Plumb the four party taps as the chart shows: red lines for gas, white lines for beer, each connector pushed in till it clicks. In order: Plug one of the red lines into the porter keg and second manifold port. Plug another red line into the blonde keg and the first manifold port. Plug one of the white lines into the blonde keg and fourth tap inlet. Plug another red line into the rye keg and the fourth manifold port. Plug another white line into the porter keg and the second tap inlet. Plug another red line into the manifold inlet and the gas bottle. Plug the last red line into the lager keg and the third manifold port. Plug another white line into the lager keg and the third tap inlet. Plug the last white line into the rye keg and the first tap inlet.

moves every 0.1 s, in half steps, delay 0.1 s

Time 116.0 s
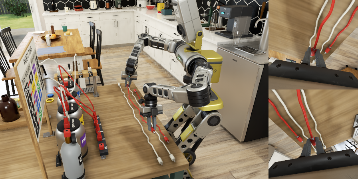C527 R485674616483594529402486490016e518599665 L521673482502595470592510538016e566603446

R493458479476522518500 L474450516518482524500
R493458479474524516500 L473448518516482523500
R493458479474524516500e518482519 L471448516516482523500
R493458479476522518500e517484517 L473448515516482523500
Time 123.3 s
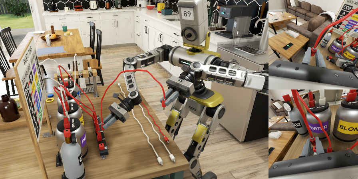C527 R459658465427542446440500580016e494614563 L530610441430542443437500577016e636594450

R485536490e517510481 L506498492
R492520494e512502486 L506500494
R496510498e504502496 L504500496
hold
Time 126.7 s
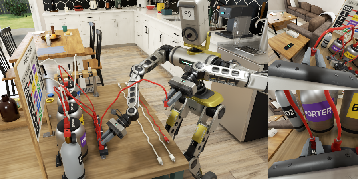C527 R456676461426541446441500581016e503623554 L532610440430542443437500577016e638595450

R499516499503500497500
R500508500501500499500
R500504500500500500500
R501500499500500500514
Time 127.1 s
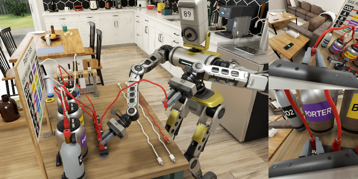C527 R456676461426542447441500581016e503622555 L531610440430542443437500577016e638595450

hold
hold
hold
hold
hold
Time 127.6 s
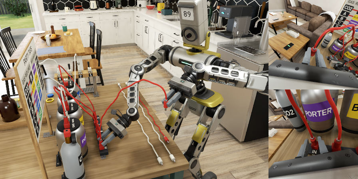C527 R456676460426542447441500581030e503622555 L531610439430542443437500577016e638595450

R506496506
R514492512
R524484519
R535476525
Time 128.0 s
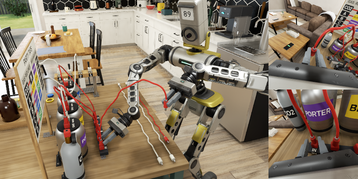C527 R459675462426542447441500581030e501621556 L531610439430542443437500577016e638595450

R547468532
R557460534e477454522
R559448533
R554434528
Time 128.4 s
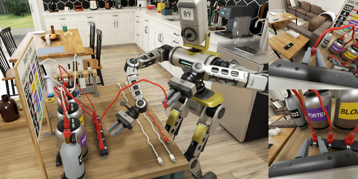C527 R469668469426541446441500581030e496614561 L531610439430542443437500577016e638595450

R543420522
R532408514
R521398508e498436513
R515394505e501432516
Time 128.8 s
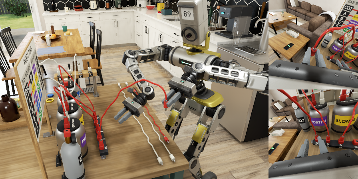C527 R478650473426541446441500581030e493603564 L531610439430542443437500577016e638595450

R511394503e502438517
R508400503e504446516
R508416503e505458511
R507436502e507466510
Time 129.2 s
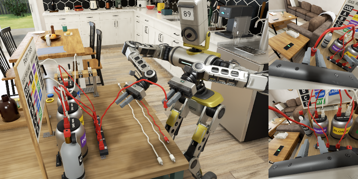C527 R480628474426541447441500581030e493589568 L531610439430542443437500577016e638595450

R506460500
R503478500
R500492500
hold
